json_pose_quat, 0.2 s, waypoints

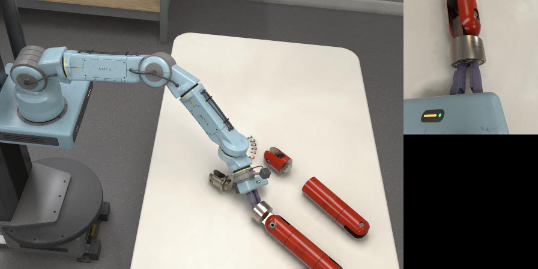R 796 -310 35, 45 -74 -50, -62 -66 43, 9. Base. Camera 627 -1206 1317, -1 67 -74, 99 8 6
{"arm": {"position": [0.796, -0.310, 0.035], "rotation": [0.349, 0.837, -0.219, 0.361], "gripper": 0.009}, "base": [0.000, 0.000, 0.000]}

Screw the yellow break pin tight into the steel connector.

{"arm": {"position": [0.797, -0.312, 0.034], "rotation": [0.310, 0.836, -0.245, 0.380], "gripper": 0.010}}
